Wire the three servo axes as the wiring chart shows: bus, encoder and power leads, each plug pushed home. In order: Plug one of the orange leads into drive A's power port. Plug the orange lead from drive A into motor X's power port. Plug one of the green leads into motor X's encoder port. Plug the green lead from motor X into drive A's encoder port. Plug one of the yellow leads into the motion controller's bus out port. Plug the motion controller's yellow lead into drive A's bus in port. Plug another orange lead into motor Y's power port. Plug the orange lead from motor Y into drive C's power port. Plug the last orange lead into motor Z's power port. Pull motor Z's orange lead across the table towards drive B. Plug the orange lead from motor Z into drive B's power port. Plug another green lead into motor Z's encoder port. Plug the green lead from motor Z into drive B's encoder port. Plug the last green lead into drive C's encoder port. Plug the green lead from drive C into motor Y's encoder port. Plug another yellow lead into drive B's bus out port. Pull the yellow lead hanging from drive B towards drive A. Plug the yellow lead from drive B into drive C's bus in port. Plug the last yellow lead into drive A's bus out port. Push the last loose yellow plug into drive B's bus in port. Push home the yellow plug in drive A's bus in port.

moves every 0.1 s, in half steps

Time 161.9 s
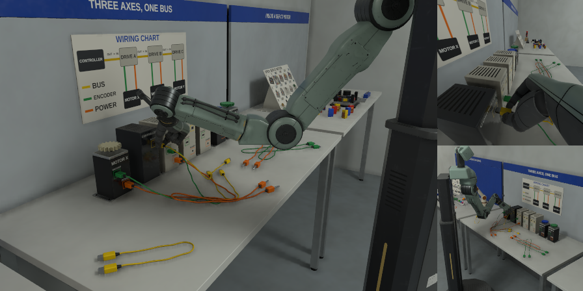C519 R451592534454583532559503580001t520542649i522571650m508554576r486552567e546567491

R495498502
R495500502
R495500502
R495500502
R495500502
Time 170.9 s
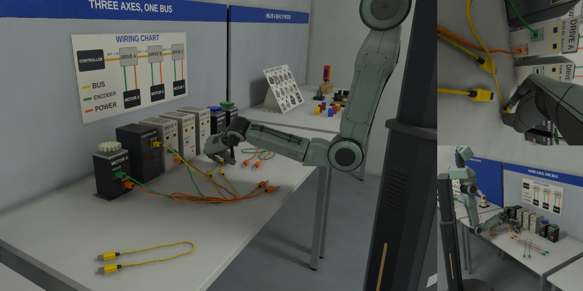C519 R503624574527573563408500540001t519542648i521571650m508553584r487548574e596587498

Rm500500496r500501497
hold
Rt503517494m500500496r500501497
hold
Rm500500497r500501497
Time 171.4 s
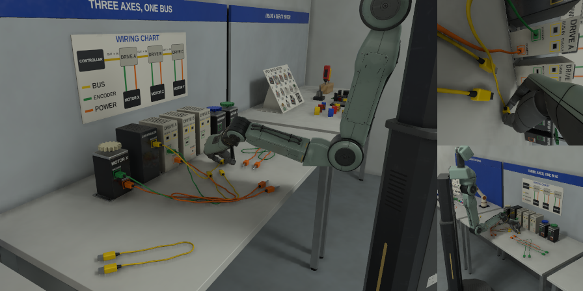C519 R503624574527573563408500540001t519542648i521571650m508553578r487550570e596587498

R500500500m500501498
R501490498
R498474495500496500500t503514496i503484495m500501499r500502499
R493456489500488500500t502509498i502490497
R490444481500478500500t501507498i501492497
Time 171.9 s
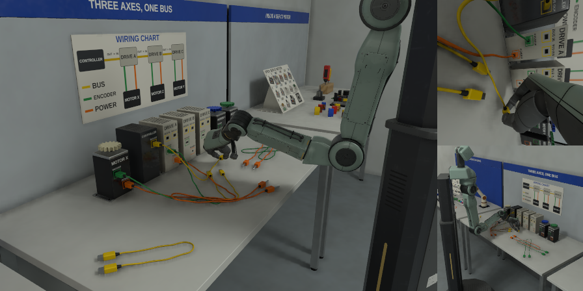C519 R502617572523573564406500534003t520541648i522571651m508554576r487552567e597587497

R482436472500464500500t502509498i501491497
R475432463500454500500t502511497i501489497
R469434457500446500500t502513496i502487496
R465438455500440500500t502515495i502485495
R463444457498436499500t502516495i503483494
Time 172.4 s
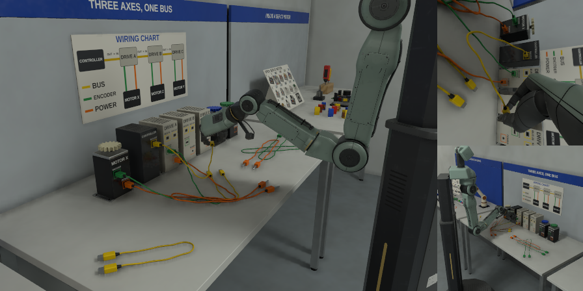C519 R494601562494573568400500491002t520541648i521571651m508554576r487552567e600588497

R458448459498436499500t502517494i503482493
R456454463500438500500
R453460466497438501500
R453470472497442501500i503483494
R453478478498450499500
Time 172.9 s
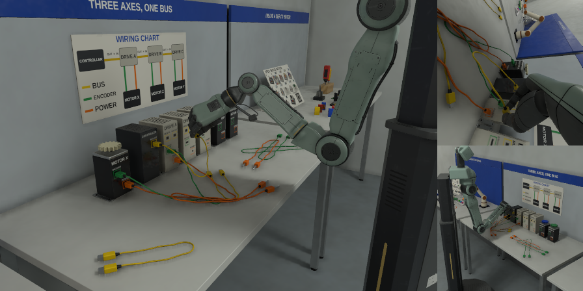C519 R478588550454572552426500433002t520541648i521570650m508554576r487552567e590586504

R455486483498458499500
R455496488498464499500
R458506493498472499500
R460516498498480499500
R468520501498488499500
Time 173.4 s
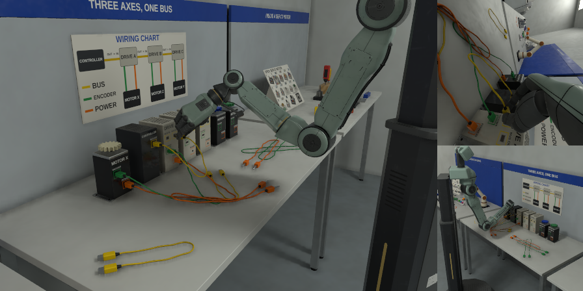C519 R466589547443573537447500415002t520541648i522571650m508554576r487552567e578582512

R478520503498494499500
R486514503t502515495i502485495
Rt502513496i502487496
Rt502508498i501492498
hold
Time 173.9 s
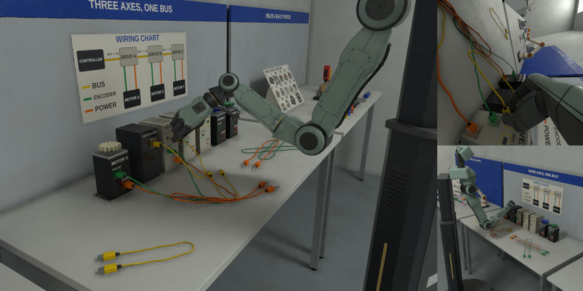C519 R463592548442574535448500415003t520541648i521571651m508554576r487552567e575581513

R500500500t501507498
hold
R497500503499498502500
R493500508499496504500
R491500512498496506500
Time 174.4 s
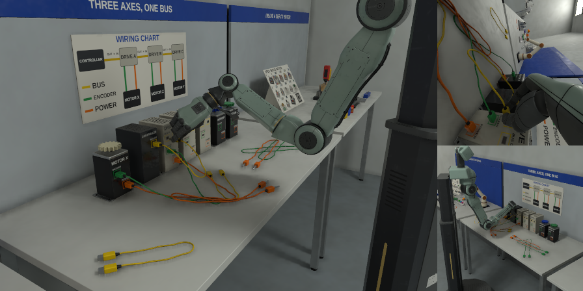C519 R463592548441573534449499414003t520541648i521571651m508554576r487552567e575581514

R490498509499496504500
R491500507
R492500505
R494500504
R494500504
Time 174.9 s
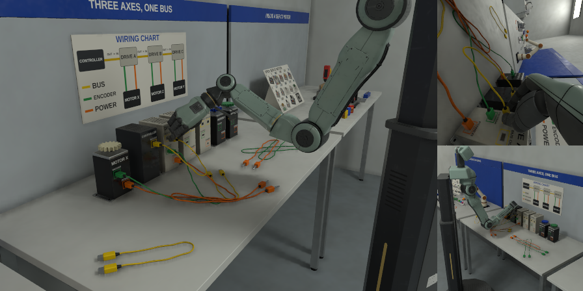C519 R460592550439572532451497413003t520541648i521571651m508554576r487552567e573579516

R494500504
R494498504
R496498505t501509498i501491497
Rt501510497i502489496
R498500506t501512497i502487496
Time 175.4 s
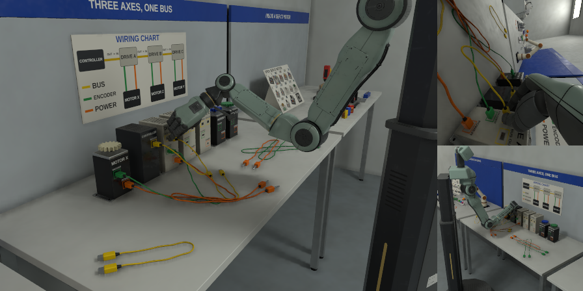C519 R459592551439572532451497413003t521541648i521571650m508554576r487552567e572579517

Rt501514495i502486495
Rt502516495i503483495
R497500503t502521493i503479492
R494500504t503527489i505472488
R491500507t503528488i505471487
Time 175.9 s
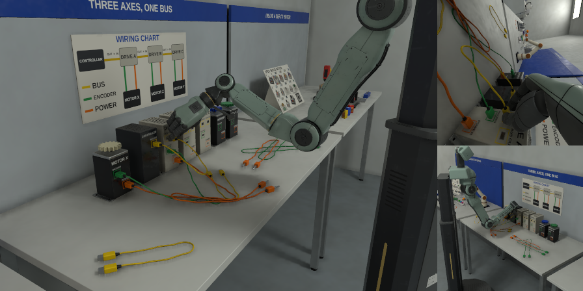C519 R459592551439572532451497413001t521542648i522571650m508554576r487552567e572579517

R488500509t503529488i505470487
R488502510
R486502510505498498500
R483502511508496496500
R482502515497498503500
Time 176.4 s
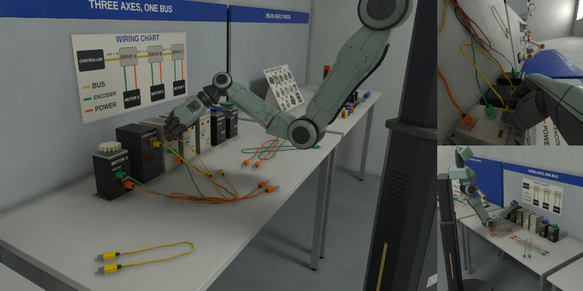C519 R458591552439572532453500412001t524543648i525571651m508554576r487552567e570578518

R481502517488498509500
R482504515497498501500i502469486
R484504509510500495500
R484504509
R485502512504502499500
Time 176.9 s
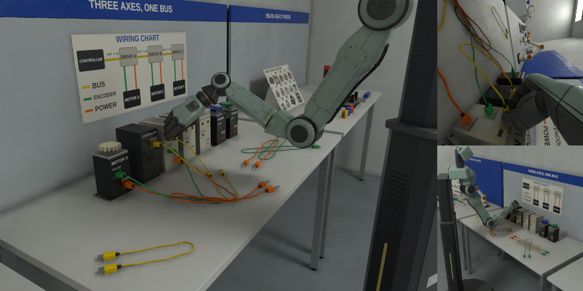C519 R457592552439573531454500411001t523543648i522571650m508554576r487552567e569577519

R484502513
hold
R487502512t500520493i504478491
R492502510499504504500t500506498i501493498
R498502506497506503500t500499500i499500500
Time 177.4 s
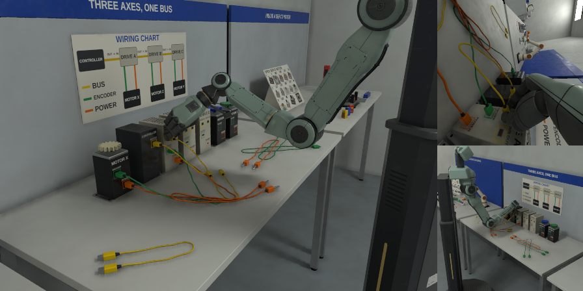C519 R457591553439573532453499412001t523543648i523572651m508554576r487552567e569577519

R502502501497506503500i499500500
R504502499t500499500
R505500498t500499500i500500499
R503500499t500497500i500502499
Rt499493500i499506499m500500502r500498504
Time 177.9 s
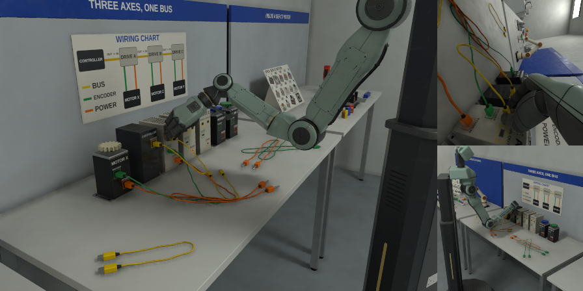C519 R457592552439572532451497413006t523539648i521575650m508554576r487552568e571578518

Rt498492501i499507499m500498508r500499506
Rt498495501i499504500m500499505r500499506
Rt498497500m500499508r500499506
R511492493500502500500i500499500m500501505r500498505
R523484489498504499500t499499500r500498505
